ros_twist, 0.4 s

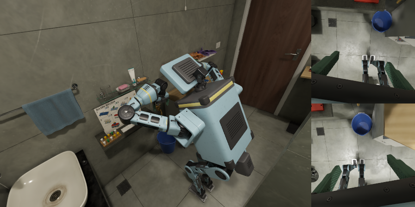R 360 -158 271, 17 4 -98, 17 -99 -1, 110. L 360 159 267, 16 -3 -99, -18 -98 0, 110. Base. Camera -281 686 864, 66 -50 -56, -66 -75 -12

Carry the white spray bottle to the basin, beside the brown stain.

right_twist: {linear: {x: 0.000, y: 0.000, z: 0.000}, angular: {x: 0.00, y: 0.00, z: 0.00}}
right_gripper: {position: 0.110}
left_twist: {linear: {x: 0.000, y: 0.000, z: 0.000}, angular: {x: 0.00, y: 0.00, z: 0.00}}
left_gripper: {position: 0.110}
cmd_vel: {linear: {x: 0.005, y: -0.169}, angular: {z: 0.000}}
